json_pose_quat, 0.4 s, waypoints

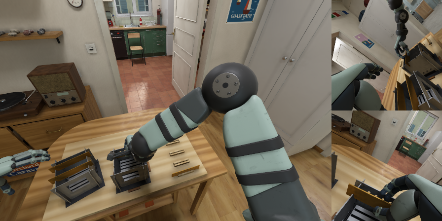R 496 27 155, 14 37 -92, 98 -16 8, 22, tips 12 22 104, 20 57 105, 5 56 105, -8 34 53. L 445 306 233, 19 -37 -91, -42 81 -42, 81, tips 13 22 96, 18 -101 97, 3 -102 98, -10 -102 95. Base. Camera 135 -24 644, 73 -25 -63, -32 -95 0
{"right": {"position": [0.496, 0.027, 0.155], "rotation": [0.098, -0.739, -0.642, -0.179], "gripper": 0.022, "thumb": [0.012, 0.022, 0.104], "index": [0.020, 0.057, 0.105], "middle": [0.005, 0.056, 0.105], "ring": [-0.008, 0.034, 0.053]}, "left": {"position": [0.445, 0.306, 0.233], "rotation": [0.049, -0.229, 0.949, -0.209], "gripper": 0.081, "thumb": [0.013, 0.022, 0.096], "index": [0.018, -0.101, 0.097], "middle": [0.003, -0.102, 0.098], "ring": [-0.010, -0.102, 0.095]}, "base": [0.000, 0.000, 0.000]}

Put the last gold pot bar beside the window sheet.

{"right": {"position": [0.492, 0.012, 0.186], "index": [0.020, 0.057, 0.106], "ring": [-0.008, 0.034, 0.055]}, "left": {"thumb": [0.013, 0.023, 0.096], "middle": [0.003, -0.102, 0.097], "ring": [-0.011, -0.102, 0.094]}}
